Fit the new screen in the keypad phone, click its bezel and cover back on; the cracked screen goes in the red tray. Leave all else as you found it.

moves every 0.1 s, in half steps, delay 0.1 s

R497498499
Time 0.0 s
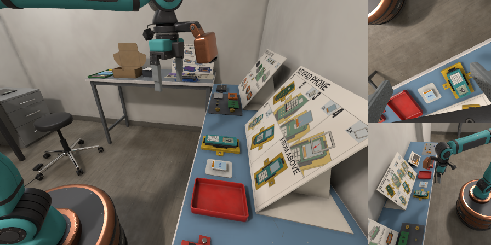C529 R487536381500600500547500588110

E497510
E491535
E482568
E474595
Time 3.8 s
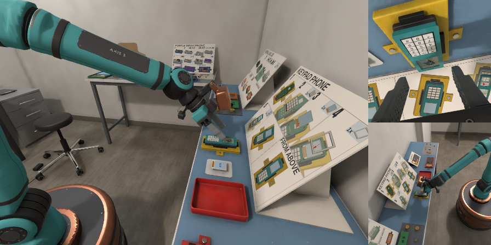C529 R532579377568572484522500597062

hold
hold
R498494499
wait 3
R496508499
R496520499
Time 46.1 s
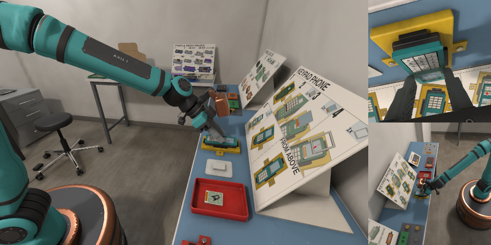C529 R532584377569571484522500597039

R498498499
R498476499
R498472499
hold
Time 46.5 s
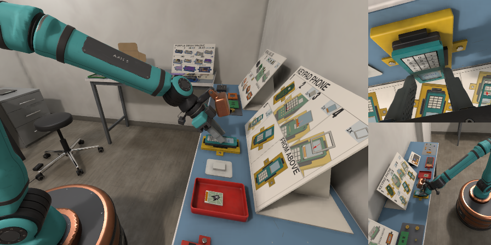C529 R533583377568571484522500597039

hold
hold
hold
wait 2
R498482499
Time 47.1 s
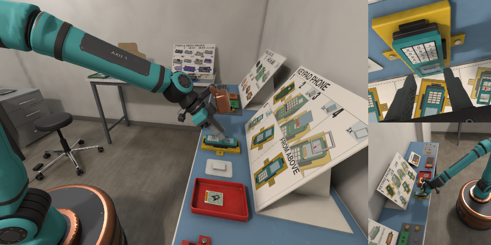C529 R532581377568572484522500597039

R496464499500500500540
R480438503500500500540
R461422509500500500531
R438416514
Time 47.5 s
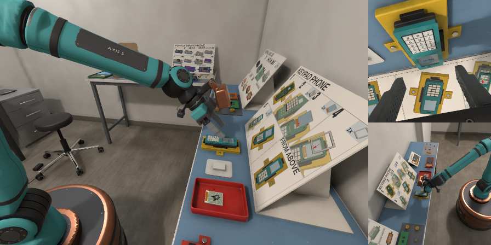C529 R531575377568572484522500597080

R426422517
R433436513
R449454510
R470474505
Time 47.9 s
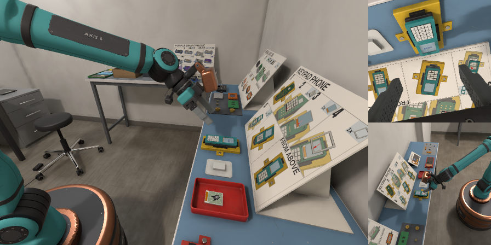C529 R520563380568572484522500597080

R484486504
hold
hold
hold
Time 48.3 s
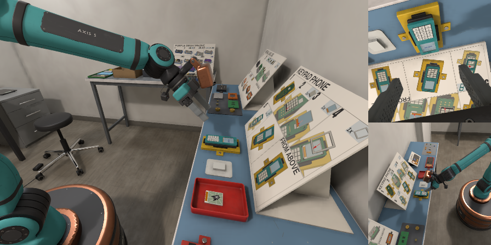C529 R518561380568572484522500597080

hold
hold
hold
hold
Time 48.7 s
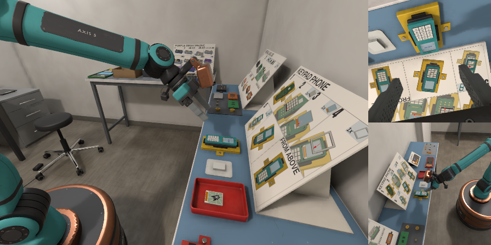C529 R518561380568572484522500597080

R498498499
hold
hold
hold
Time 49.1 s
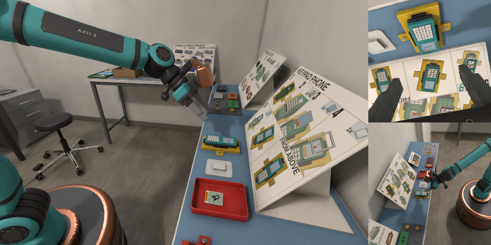C529 R518561380568572484522500597080

done
